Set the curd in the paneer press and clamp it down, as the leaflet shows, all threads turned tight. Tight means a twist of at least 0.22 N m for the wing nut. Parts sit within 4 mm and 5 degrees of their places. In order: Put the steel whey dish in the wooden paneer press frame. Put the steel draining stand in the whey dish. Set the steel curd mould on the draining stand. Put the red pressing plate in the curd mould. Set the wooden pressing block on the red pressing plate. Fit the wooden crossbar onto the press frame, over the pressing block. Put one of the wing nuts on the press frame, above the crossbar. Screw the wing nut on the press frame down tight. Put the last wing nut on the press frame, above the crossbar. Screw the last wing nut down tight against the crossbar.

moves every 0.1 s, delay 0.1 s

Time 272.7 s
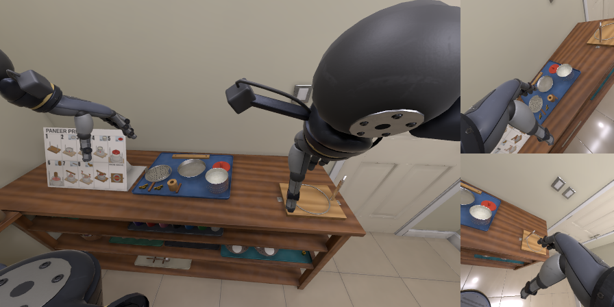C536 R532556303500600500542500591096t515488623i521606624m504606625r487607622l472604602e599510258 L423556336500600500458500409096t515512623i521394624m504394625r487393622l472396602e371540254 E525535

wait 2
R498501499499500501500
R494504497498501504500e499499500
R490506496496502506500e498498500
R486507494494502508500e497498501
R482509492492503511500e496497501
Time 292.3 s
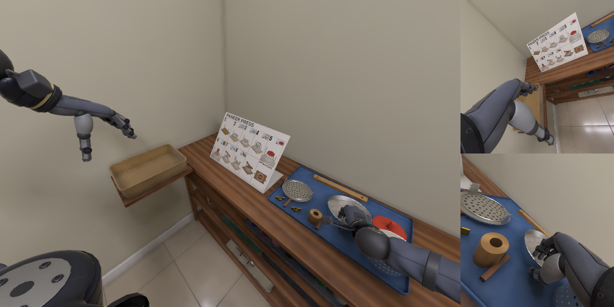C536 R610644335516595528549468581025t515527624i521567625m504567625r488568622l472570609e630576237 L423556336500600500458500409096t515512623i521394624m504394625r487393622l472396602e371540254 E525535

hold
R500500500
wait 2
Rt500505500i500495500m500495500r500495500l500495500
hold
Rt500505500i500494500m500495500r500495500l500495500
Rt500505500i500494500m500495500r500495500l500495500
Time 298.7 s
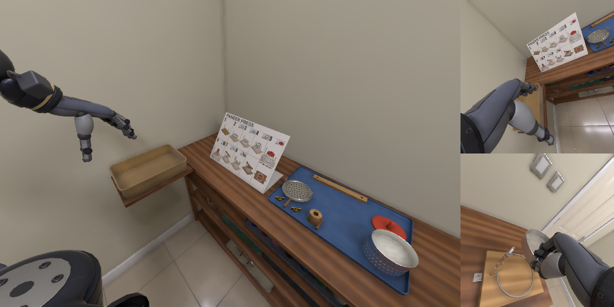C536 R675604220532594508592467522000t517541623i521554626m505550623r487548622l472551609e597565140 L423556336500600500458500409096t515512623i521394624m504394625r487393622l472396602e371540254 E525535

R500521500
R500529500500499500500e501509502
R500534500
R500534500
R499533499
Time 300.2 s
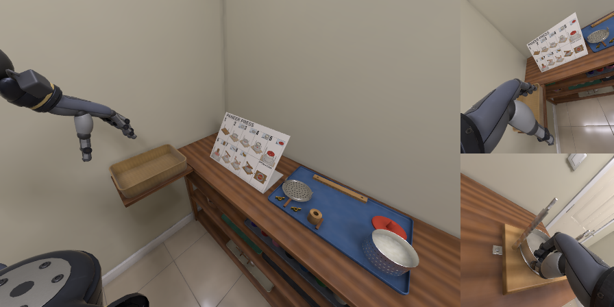C536 R675641220532594508592467523000t516541624i521554626m505550623r487548622l473551609e600576143 L423556336500600500458500409096t515512623i521394624m504394625r487393622l472396602e371540254 E525535

hold
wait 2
Rt497518492i499484494m500496498r501496498
R500501500t497507497i500495498m500499499r501499499
Rt500499500i500501500m500501500r500501500l500501500
Rt499498500i500502500m500502500r500502500l500502500
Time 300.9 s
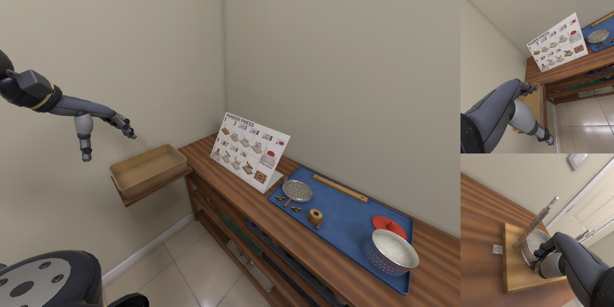C536 R675642220532594508592467523000t517541624i521555626m505551623r487549622l473551609e601577143 L423556336500600500458500409096t515512623i521394624m504394625r487393622l472396602e371540254 E525535

Rt499497500i500503500m500503500r500503500l498504500
Rt499496500i500504499m500504500r500504500l500503500
Rt498488500i500510499m500511501r500515500l499514501
Rt498485501r500515500l500511501
Rt497485501i500505500m499508502r500510500l500508500
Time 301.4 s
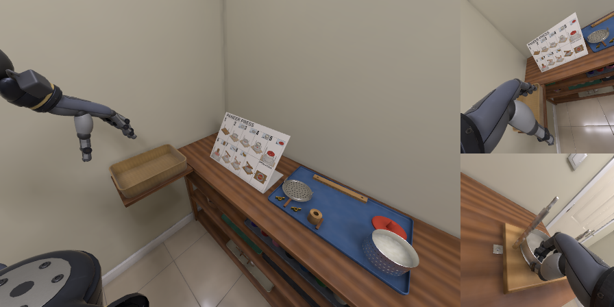C536 R675642220532594508592467523006t517538623i521561625m505557624r487556622l473557609e601577143 L423556336500600500458500409096t515512623i521394624m504394625r487393622l472396602e371540254 E525535

Rt499495501l500504500
R500499500i500499500l500503500
R500495500
R500488500m500501500
R500478499499498502500t500501500
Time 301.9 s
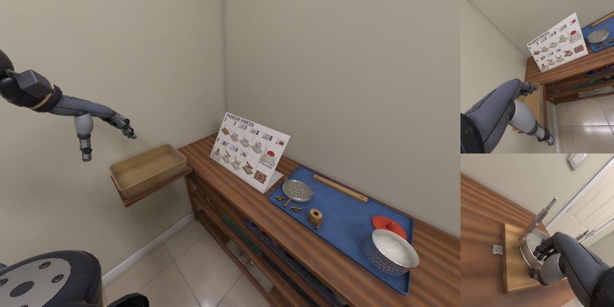C536 R675641220532594508592467523024t515526625i521566625m504565625r487566622l473567609e600576143 L423556336500600500458500409096t515512623i521394624m504394625r487393622l472396602e371540254 E525535

R501469500499495504500t500502500
R501464500498490506500
R501462500497486508500
R502463500496485509500e501458501
R502465501496485509500e502461503
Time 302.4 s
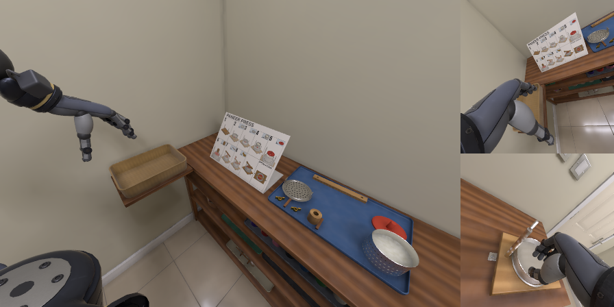C536 R675624220522597508590476537023t515528625i521566625m504566625r487566622l473568609e600561141 L423556336500600500458500409096t515512623i521394624m504394625r487393622l472396602e371540254 E525535

R503465503496484509500e504468506
R503465503495484508500
R502466503495486508500
R502468503495488507500
R501476502497491504500
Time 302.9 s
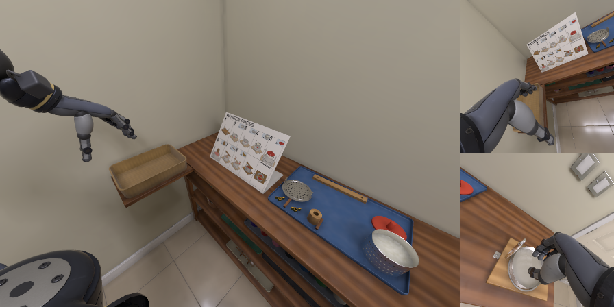C536 R676605220505600503578494562023t515528625i521566625m504566625r487566622l473568609e603546144 L423556336500600500458500409096t515512623i521394624m504394625r487393622l472396602e371540254 E525535

R501484501498495502500
R500492500499498501500
R500498500500499501500
R500500500
hold
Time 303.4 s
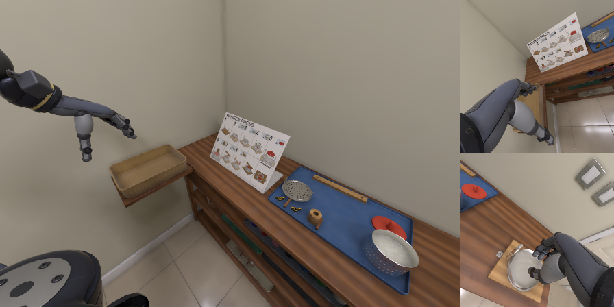C536 R676597221500600500572500569023t515528625i521566625m504566626r487566622l473568609e605546146 L423556336500600500458500409096t515512623i521394624m504394625r487393622l472396602e371540254 E525535

E498500
E486501
E462502
E431503
E400504
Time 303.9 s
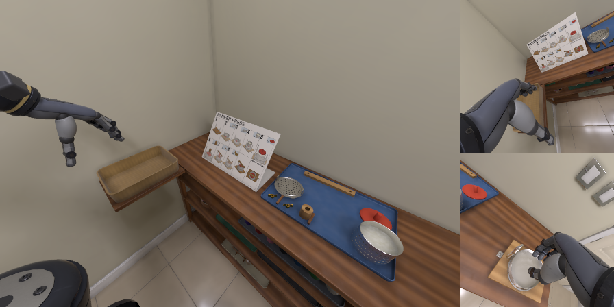C536 R676597237500600500565500576023t515528625i521566625m504566625r487566622l473568609e612546156 L414556328500600500467500406096t515512623i521394624m504394625r487393622l472396602e370540242 E519536

E374505
E356506
E346506
E345506
E353506
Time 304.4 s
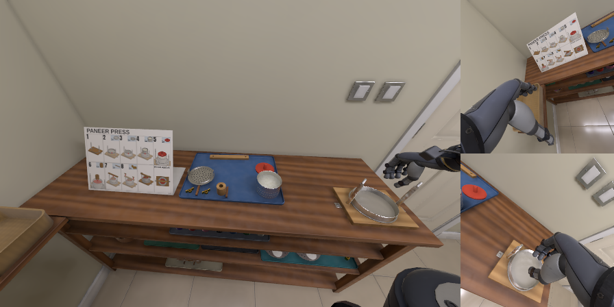C538 R627597351499600500499500600023t515528625i521566625m504566625r487566622l473568609e632546247 L370555246500600500537500407096t515512623i521394624m504394625r487393622l472396602e393540152 E478537

E371505
E397504
E429503
hold
hold
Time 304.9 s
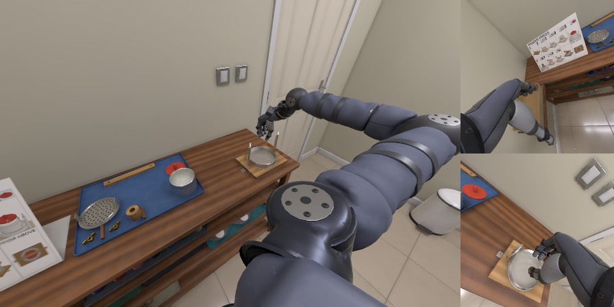C539 R535596401500600500443500582023t515528625i521566625m504566625r487566622l473568609e599545319 L383554169500600500583500445096t515512623i521394624m504394625r487393622l472396602e456539105 E443539

hold
hold
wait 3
B500500501
B500500507
B500500516
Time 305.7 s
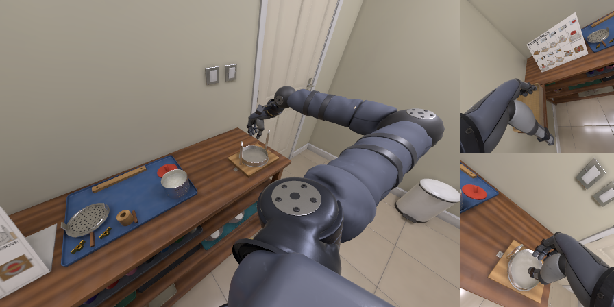C539 R529596402500600500440500580023t515528625i521566625m504566625r487566622l473568609e596545322 L385554165500600500585500448096t515512623i521394624m504394625r487393622l472396602e460539103 E441539

B500500526
R499500500 L500500499 B500500535
B500500543
R499500500 L500500499 B500500551
R499499500 B500500558
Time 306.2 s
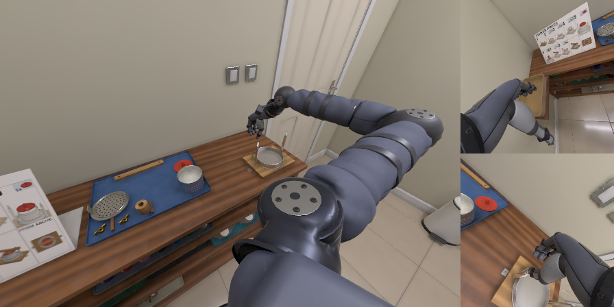C539 R529596402500600500440500580023t515528625i521566625m504566625r487566622l473568609e597545320 L385554164500600500585500448096t515512623i521394624m504394625r487393622l472396602e458539104 E441539

L500500499 B500500564
R499500500 B500500569
B500500573
B500500577
L501500499 B500500579
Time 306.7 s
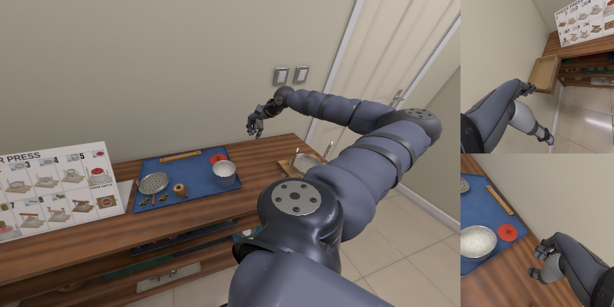C539 R529596402500600500440500580023t515528625i521566625m504566625r487566622l473568609e598545320 L385554164500600500585500448096t515512623i521394624m504394625r487393622l472396602e457539105 E441539

B500500580
B500500580
B500500579
B500500577
B500500574
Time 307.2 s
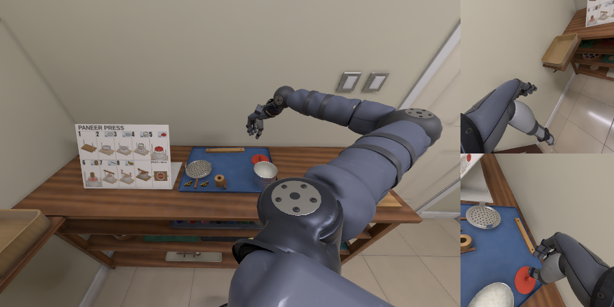C539 R529596402500600500440500580023t515528625i521566625m504566626r487566622l473568609e598545320 L385555164500600500585500448096t515512623i521394624m504394625r487393622l472396602e457539105 E441539

B500500570
B500500564
L500500501 B500500557
B500500550
R501500500 B500500543
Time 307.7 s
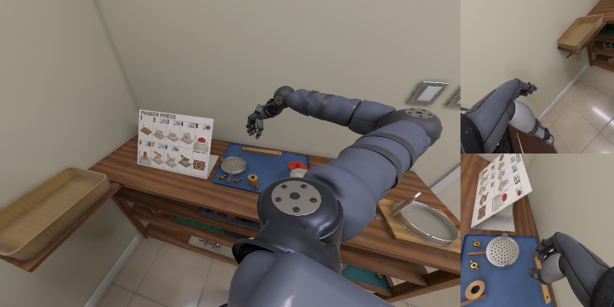C539 R529596402500600500440500580023t515528625i521566625m504566626r487566622l473568609e597545321 L385555164500600500585500448096t515512623i521394624m504394625r487393622l472396602e458539104 E441539

B500500535
B500500526
R501500500 L499499501 B500500517
R502500500 B500500508
L500500501
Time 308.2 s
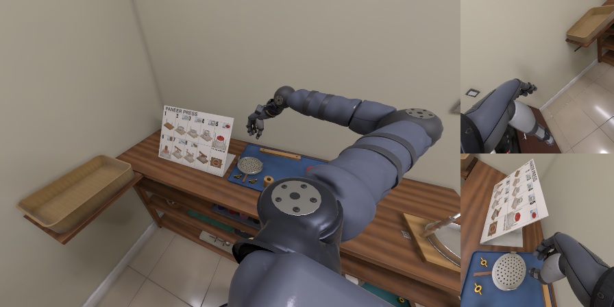C539 R529596402500600500440500580023t515528625i521566625m504566625r487566622l473568609e596545322 L385554164500600500585500448096t515512623i521394624m504394625r487393622l472396602e460539104 E441539

hold
hold
hold
R500505500500498500500
R500511500500496500500
R499519501500492500500
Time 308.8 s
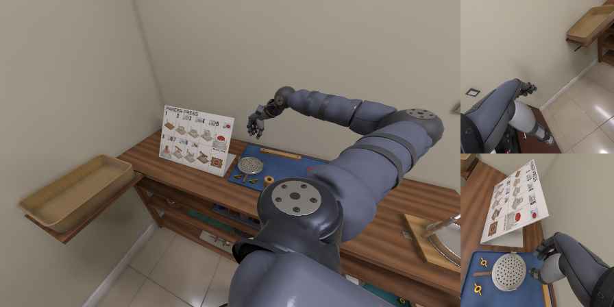C539 R529597402500600500439500579023t515528625i521566625m504566626r487566622l473568609e595545322 L385554165500600500585500448096t515512623i521394624m504394625r487393622l472396602e460539103 E441539

R499525501500487500500
R500528501500484500500
R499529501500483500500
R499529501500483500500
R499529501500483500500
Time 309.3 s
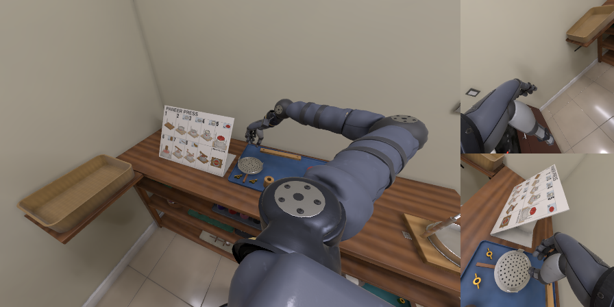C539 R529610402500600499422500562023t515528625i521566625m504566625r487566622l473568609e594551325 L385554165500600500585500448096t515512623i521394624m504394625r487393622l472396602e460539103 E441539

R500527501501485500500
R500524501501488500500
R500518501500492499500
R500511500500495499500
R500505500
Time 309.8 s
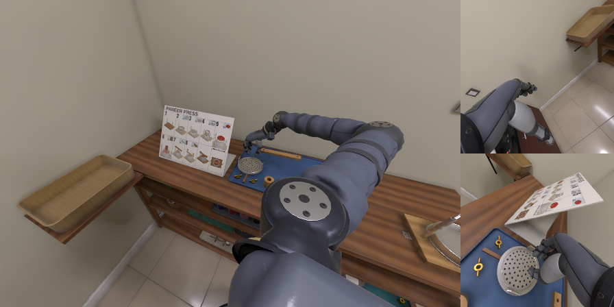C539 R529624403500600500409500541023t515528625i521566625m504566625r487566622l473568609e591556330 L385554164500600500585500448096t515512623i521394624m504394625r487393622l472396602e460539103 E441539

hold
hold
hold
Rt500493501i500510501m500504500r500501500
Rt498472501i500526499m499522500r500512501l499505500
Rt498455495i500551490m499540496r500531499l498520499
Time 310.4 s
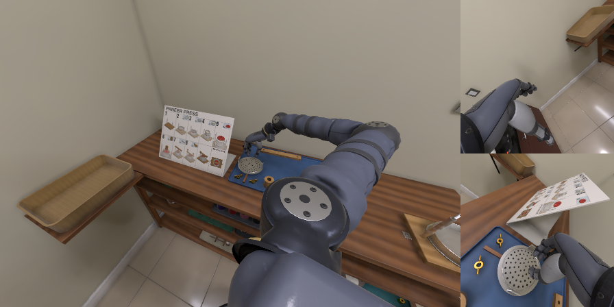C539 R529625403500600500408500539025t515527625i521567626m504566625r487566622l473568609e590557331 L385554165500600500585500448096t515512623i521394624m504394625r487393622l472396602e460539103 E441539

Rt500447483i500553482m500552487r500550491l495536492
Rt501463482i500536483m500543483r501551482l498544481
Rt500479486i500516489r501534483l498534479
Rt501492493m500511493l501520483
Rt501497497r500505496l501509491
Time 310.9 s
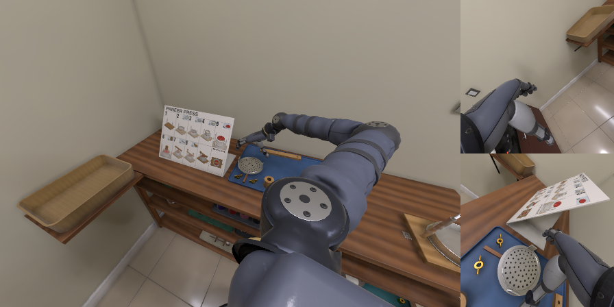C539 R529625403500600500408500539096t514466609i521628609m504627611r488626608l469615594e591557331 L385554165500600500585500448096t515512623i521394624m504394625r487393622l472396602e460539103 E441539

R500501500t501500500m501500500r500499502l501502497
R500505500t500505503i500498502m500498501l501500500
R500511500t500502502m500497502
R499518500t500505503i500497502
R499522501500500501500t500499499i500499500m501500500
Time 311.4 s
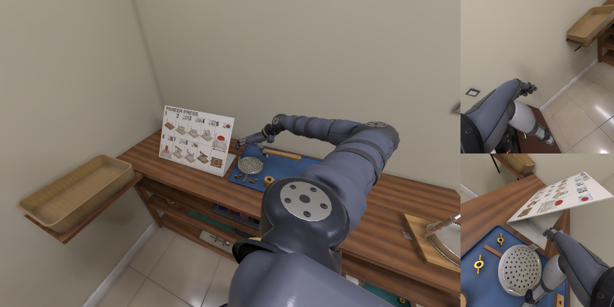C539 R529628403501600500408500539096t515467609i521628609m504629610r488628607l470623586e590557331 L385554165500600500585500448096t515512623i521394624m504394625r487393622l472396602e460539103 E441539

R500521500t500504503i500497502m500499501
R500518500t500507505i500495503m500497501
R500514500t500509505
R500510500t500496497i500502499m500501500
R500506500
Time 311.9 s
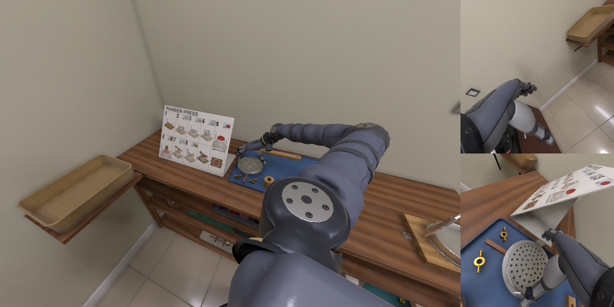C539 R528638403500600500408500539096t515474614i521622612m504625611r488628607l470623586e588559334 L385554165500600500585500448096t515512623i521394624m504394625r487393622l472396602e460539103 E441539

R500504499t500492495i500504498
Rt500497498
hold
hold
Rt500505504i500495504m500495504r500494504l501497503
hold
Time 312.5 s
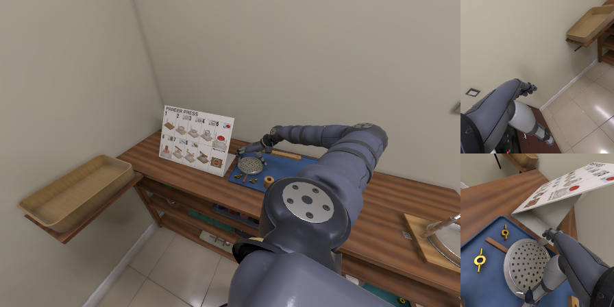C539 R528640403500600500408500539096t515466609i521627610m504627611r488628607l470623586e588560334 L385554165500600500585500448096t515512623i521394624m504394625r487393622l472396602e460539103 E441539

Rt500504504i500495504m500494504r500495504l501498503
Rt500502502i500495504m500495504r500496504l500499502
Rt500499500i500495504m500495504r500496503l501498502
Rt500496497i500500499m500495504r500495504l501496504
Rm500494504r500494504l501495505
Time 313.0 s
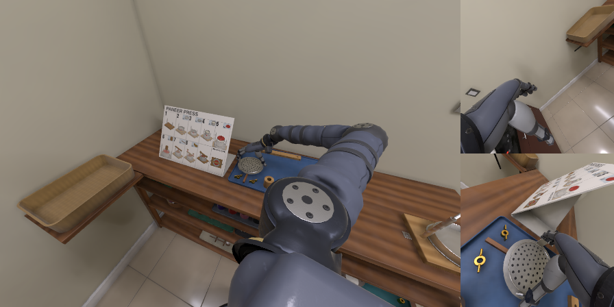C539 R528640403500600500408500539096t515470613i521620616m504619618r488620614l472618592e588560334 L385554165500600500585500448096t515512623i521394624m504394625r487393622l472396602e460539103 E441539

Ri500502498m500494504l500494505
Rt500504503i500498502m500499500r500496502
Rt500509506i500494504m500499499
Rt500514508i500491504m500497499
Ri500493503m500494501
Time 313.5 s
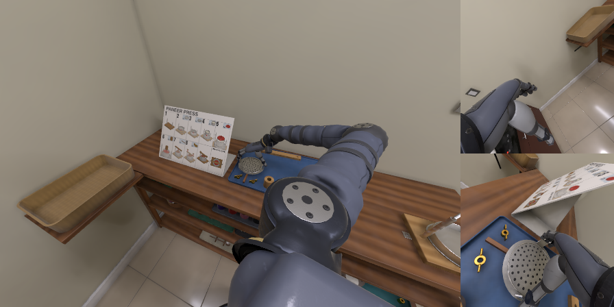C539 R529640403500600500408500539096t515471613i521618616m504617619r488613618l472611598e588560334 L385554165500600500585500448096t515512623i521394624m504394625r487393622l472396602e460539103 E441539

Rt500511506i500492504m500491503r500498501l500498501
R499499501t499508503i500490504m500488503
R499498501i500489505
R500498500t497506502
R500497499
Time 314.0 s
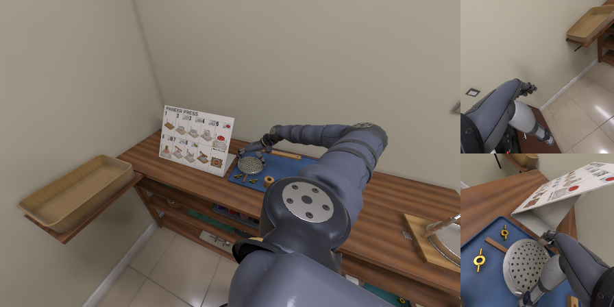C539 R528640403500600500408500539096t517476617i521620615m504619619r488611619l472609599e588559334 L385554164500600500585500448096t515512623i521394624m504394625r487393622l472396602e460539103 E441539

R500496499t495503501i500487506m501486504
R500495500
R500493500
R501487500
R501481500
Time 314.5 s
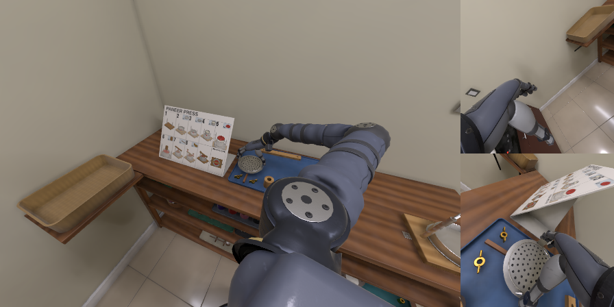C539 R528637403500600500408500539096t516476617i522619616m505618620r488611619l472609599e588559333 L385554164500600500585500448096t515512623i521394624m504394625r487393622l472396602e460539103 E441539

R502475499500496500500m500485504
R504468497500491500500
R506464497500487500500
R507463496499484500500
R508463495499483500500
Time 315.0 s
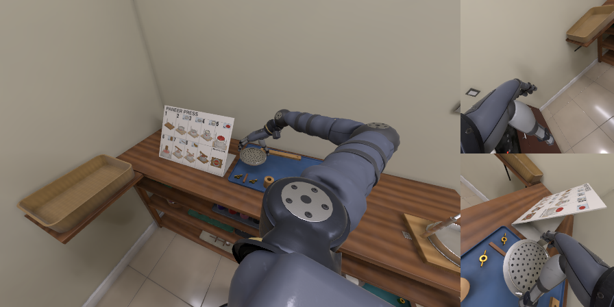C539 R531621402500600500403500525096t515476617i522619616m504618620r488611619l472609599e591558331 L385554165500600500585500448096t515512623i521394624m504394625r487393622l472396602e460539103 E441539

R509464495500482500500
R509464495500482500500t498504500i499486505e496503505
R509463494499483499500
R509465495499484499500
R508467495500486500500
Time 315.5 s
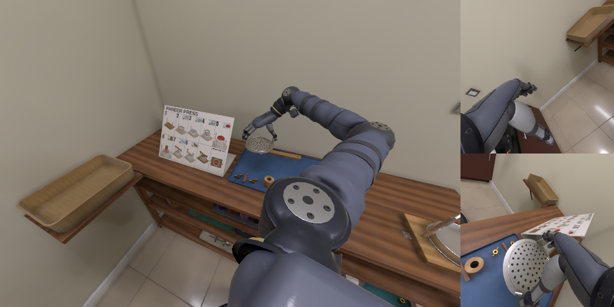C539 R536600399500600500400500492096t517476616i521619616m504618620r488611619l472609599e589558332 L385554164500600500585500448096t515512623i521394624m504394625r487393622l472396602e460539103 E441539

R506473496500490500500
R505482497499494500500
R503490498499497500500
hold
hold
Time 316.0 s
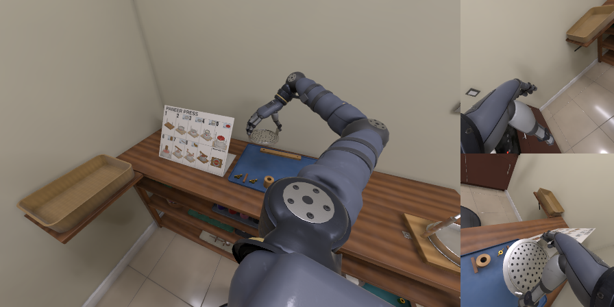C539 R539590397500600499403499478096t517476616i521619616m504618620r488611619l472609599e587557335 L385554165500600500585500448096t515512623i521394624m504394625r487393622l472396602e460539103 E441539

R500500500500500499500
R500499500
Rt496504502i500485506
B496500500
B485500500
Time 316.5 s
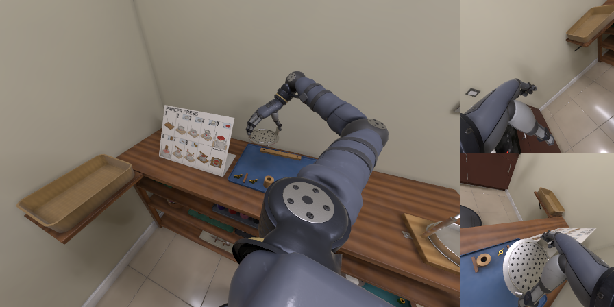C539 R539590397501600499403500478096t516475617i521619616m504618620r488611619l472609599e587557335 L385554164500600500585500448096t515512623i521394624m504394625r487393622l472396602e460539103 E441539

B470500500
B457500500
R506498496501500501500 B448500500
B444500500
B446500500
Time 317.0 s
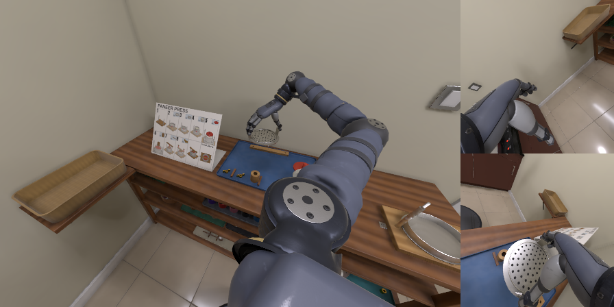C539 R538590397500600500403500478096t516475617i521619616m504618620r488611619l472609599e584557337 L385554165500600500585500448096t515512623i521394624m504394625r487393622l472396602e457539105 E441539

B454500500
B466500500
B480500500
B494500498
B500500491
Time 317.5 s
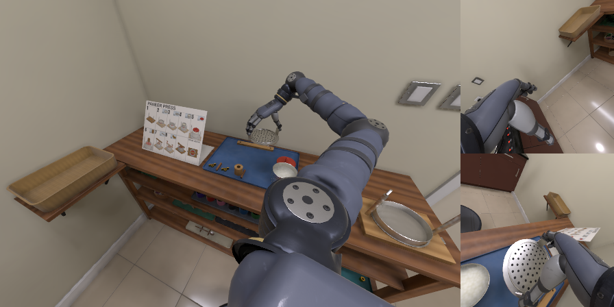C539 R538590398500600500403500478096t516475617i521619616m504618620r488611619l472609599e585557336 L385554165500600500585501448096t515512623i521394624m504394625r487393622l472396602e459539104 E441539

B501500480
B500500469
R505499499 L503499499 B500500459
R504499499 L502499500 B500500450
B500500441
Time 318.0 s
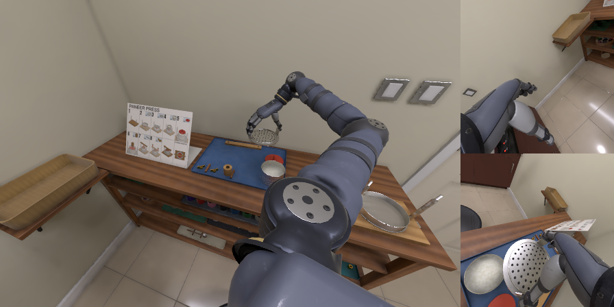C539 R539590398500600500403500478096t516475617i521619616m504618620r488611619l472609599e584557337 L385554165500600500585500448096t515512623i521394624m504394625r487393622l472396602e462539103 E441539

R499500500 B500500435
L499500501 B500500430
B500500426
B500500423
R501499500 B500500421
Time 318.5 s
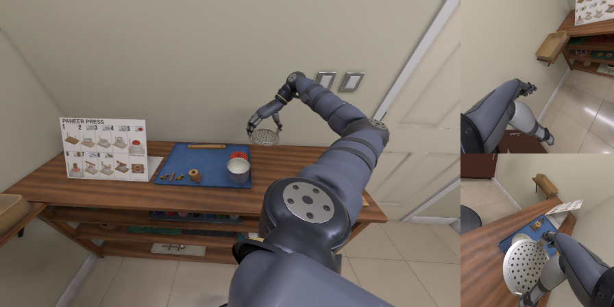C539 R539590397500600500403500478096t516475617i521619616m504618620r488611619l472609599e584557337 L385554165500600500585500448096t515512623i521394624m504394625r487393622l472396602e463539102 E441539

B500500422
B500500424
B500500428
B500500432
B500500439
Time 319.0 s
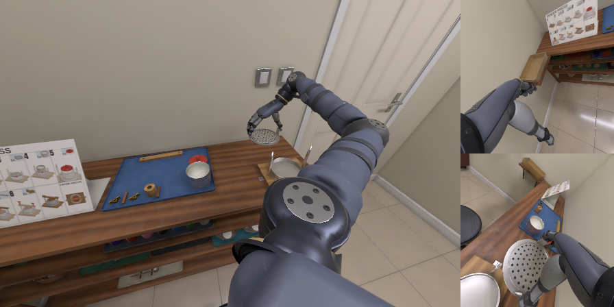C539 R539590397500600500403500478096t516475617i521619616m504618620r488611619l472609599e587557335 L385554165500600500585500448096t515512623i521394624m504394625r487393622l472396602e459539103 E441539

B500500447
R498499499 B500500455
B500500464
R499499500 L500500498 B500500475
B500500487
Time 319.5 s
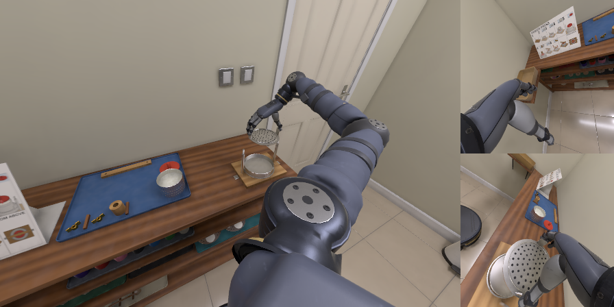C539 R539590397500600500403500478096t516475617i521619616m504618620r488611619l472609599e586557335 L385554165500600500585500448096t515512623i521394624m504394625r487393622l472396602e460539103 E441539

R498500500 L500500498
hold
hold
hold
hold
R498500501500497500500
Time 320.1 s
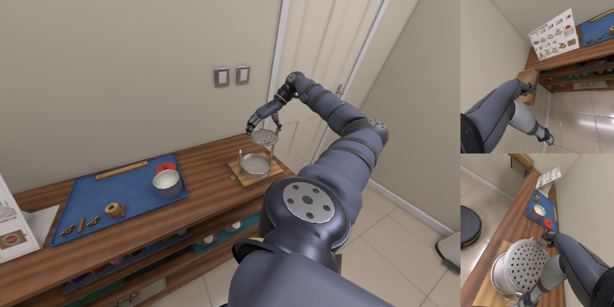C539 R538590397500600500403500478096t516475617i521619616m504618620r488611619l472609599e587557335 L385554164500600500585500448096t515512623i521394624m504394625r487393622l472396602e460539103 E441539

R494501502500494500500
R491502502500490500500
R491505503500487500500
R494509502500488500500
R498511501500491500500
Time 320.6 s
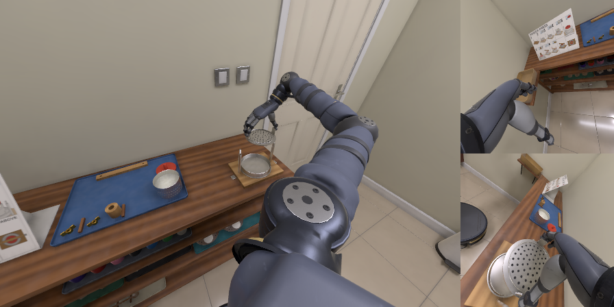C539 R535591399500600500407500464096t516475617i521619616m504618620r488611619l472609599e583557339 L385554164500600500585500448096t515512623i521394624m504394625r487393622l472396602e460539103 E441539

R500509500
R500505499
R500503499
hold
hold
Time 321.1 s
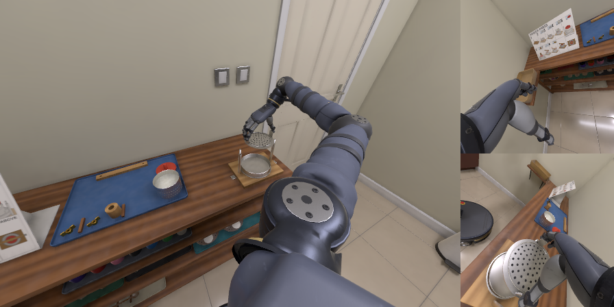C539 R535596399500600500410500457096t516475617i521619616m504618620r488611619l472609599e581557341 L385554164500600500585500448096t515512623i521394624m504394625r487393622l472396602e460539103 E441539

hold
R500501500500499500500
R500503500
R500506500
R500509500
R500514499
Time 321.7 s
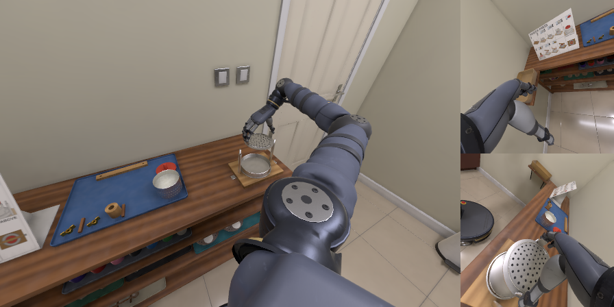C539 R535597399500600500410500456096t516475617i521619616m504618620r488611619l472609599e581557341 L385554164500600500585500448096t515512623i521394624m504394625r487393622l472396602e460539103 E441539

R500521499
R500528500
R500533500
R500534500
R500533500
